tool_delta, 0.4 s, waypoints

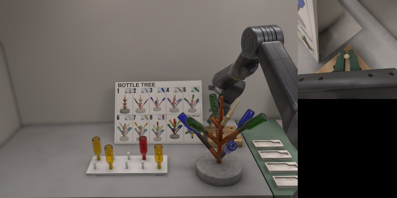R 266 634 1262, -39 87 31, 63 0 77, 9. Base. Camera 712, -2 37 93, 100 5 0

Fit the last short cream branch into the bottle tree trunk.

R531493415499493500491 B500500500
